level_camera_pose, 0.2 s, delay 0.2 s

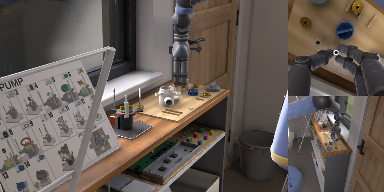R 153 511 1726, 1 100 0, -9 0 -100, 4, tips 0 -16 177, 15 14 179, -15 9 178. Camera 1427, 0 32 95, 100 0 0
R538628682501600500491500400004t500500500i500500500m500500500

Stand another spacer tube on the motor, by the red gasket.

R538627681501600500491500400000t500504498i500496498m500500498
